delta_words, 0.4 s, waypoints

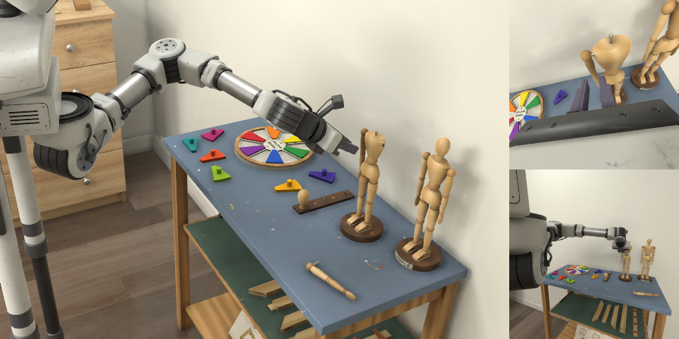R 253 756 1320, 73 55 40, 48 1 -88, 19. Base. Camera 993, 2 53 85, 100 -4 0

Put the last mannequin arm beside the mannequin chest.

R left 41 up 29 near 32 tipaway 15 cw 20 tipleft 9
